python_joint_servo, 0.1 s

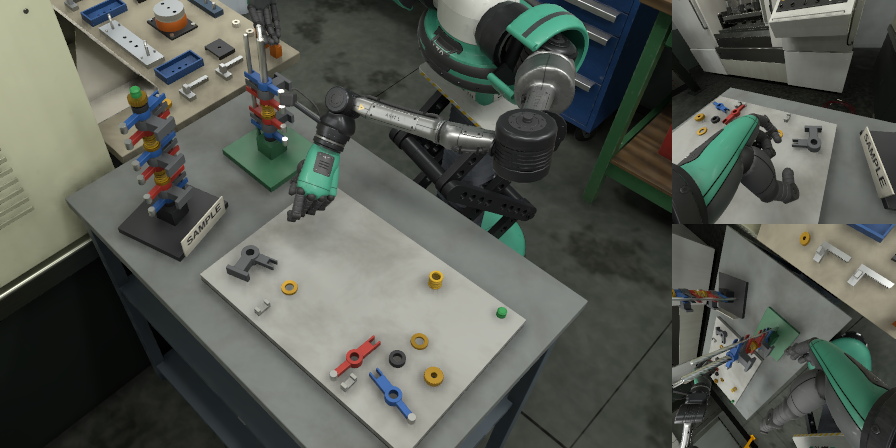R joints -1 77 30 119 122 -81 105, 404 -235 247, -2 99 -17, 40 -15 -90, 96, tips 15 -12 123, 21 106 124, 4 106 125, -13 107 122, -28 104 102. L joints 111 45 -104 111 51 -85 138, 587 164 126, 41 -23 -88, -52 -86 -1, 26, tips 16 -19 107, 16 -75 108, 6 -43 74, -10 -40 66, -22 -39 60. Torso joints 230. Base. Camera 918 925 1079, -31 -55 -77, -86 50 -1
right.servo_j([-0.012, 1.337, 0.530, 2.080, 2.125, -1.407, 1.827])
right.gripper.move(0.096)
right.move_thumb(0.015, -0.012, 0.123)
right.move_index(0.021, 0.106, 0.124)
right.move_middle(0.004, 0.106, 0.125)
right.move_ring(-0.013, 0.107, 0.122)
right.move_little(-0.028, 0.104, 0.102)
left.servo_j([1.941, 0.782, -1.824, 1.930, 0.890, -1.491, 2.401])
left.gripper.move(0.026)
left.move_thumb(0.016, -0.019, 0.107)
left.move_index(0.016, -0.075, 0.108)
left.move_middle(0.006, -0.043, 0.074)
left.move_ring(-0.010, -0.040, 0.066)
left.move_little(-0.022, -0.039, 0.060)
torso.move(0.230)
base.move(0.000, 0.000, 0.000)

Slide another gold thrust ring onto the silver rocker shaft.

right.servo_j([-0.011, 1.338, 0.531, 2.080, 2.127, -1.407, 1.827])
left.servo_j([1.897, 0.772, -1.866, 1.809, 0.857, -1.478, 2.457])
left.move_thumb(0.016, -0.018, 0.107)
left.move_index(0.016, -0.076, 0.108)
left.move_middle(0.007, -0.043, 0.074)
left.move_ring(-0.010, -0.040, 0.065)
left.move_little(-0.021, -0.039, 0.059)
